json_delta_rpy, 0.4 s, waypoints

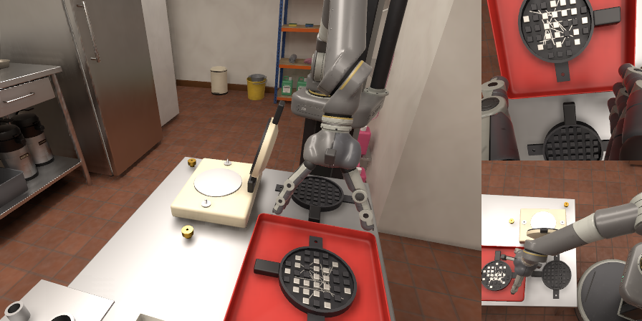R 617 232 93, 29 11 -95, 23 -97 -4, 152, tips 0 -93 176, 30 91 178, 0 90 178, -30 90 179. Base. Camera 1097 368 497, -69 -51 -51, -60 80 0

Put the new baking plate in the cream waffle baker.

{"arm": {"position": {"x": -87.6, "y": -41.0, "z": 8.0}, "rotation": {"roll": -6.7, "pitch": 2.0, "yaw": 21.7}, "thumb": {"thumb_x": 0.0, "thumb_y": -0.1, "thumb_z": -0.1}, "index": {"index_x": 0.0, "index_y": -0.1, "index_z": 0.1}, "middle": {"middle_x": 0.0, "middle_y": 0.8, "middle_z": -0.8}, "ring": {"ring_x": 0.0, "ring_y": -0.2, "ring_z": 0.2}}}
